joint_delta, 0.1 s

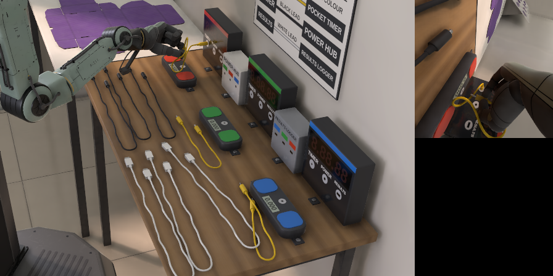R joints -67 -1 104 -22 -31 -53, 386 517 861, 89 26 -37, -28 96 3, 0, tips 22 43 129, 25 66 131, 8 55 74, -14 52 66. Torso joints 617. Base. Camera 747 -1124 1702, -14 81 -57, 98 19 4

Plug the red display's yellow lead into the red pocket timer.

R500498473473528517500t502515492i503486492m500500500r500500499 B500500500
